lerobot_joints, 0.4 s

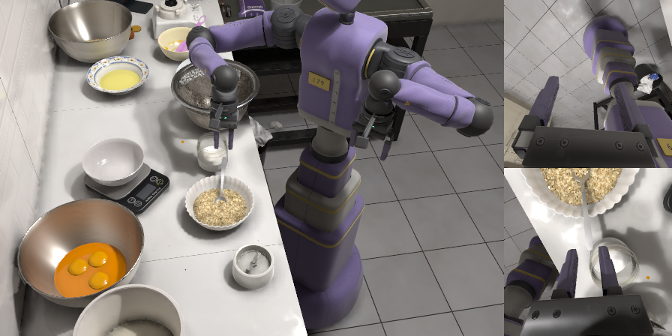R joints 74 57 -68 120 74 -85 29, 361 -143 124, 25 15 -96, 52 -85 0, 25. L joints 104 69 -73 129 110 -108 64, 261 202 228, 0 0 -100, 0 -100 0, 68. Torso joints 391. Camera 1171 482 1081, -58 -39 -71, -57 82 2
{"right_j1.pos": 73.5, "right_j2.pos": 56.5, "right_j3.pos": -67.8, "right_j4.pos": 120.2, "right_j5.pos": 74.3, "right_j6.pos": -84.8, "right_j7.pos": 29.0, "right_grip.pos": 36, "left_j1.pos": 103.8, "left_j2.pos": 69.2, "left_j3.pos": -72.8, "left_j4.pos": 129.2, "left_j5.pos": 110.0, "left_j6.pos": -107.8, "left_j7.pos": 63.8, "left_grip.pos": 100, "t1.pos": 391.0}

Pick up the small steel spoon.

{"right_j1.pos": 67.7, "right_j2.pos": 53.7, "right_j3.pos": -71.2, "right_j4.pos": 115.9, "right_j5.pos": 66.9, "right_j6.pos": -78.9, "right_j7.pos": 28.1, "right_grip.pos": 36, "left_j1.pos": 103.8, "left_j2.pos": 69.2, "left_j3.pos": -72.7, "left_j4.pos": 129.3, "left_j5.pos": 110.1, "left_j6.pos": -107.8, "left_j7.pos": 63.8, "left_grip.pos": 100, "t1.pos": 391.0}
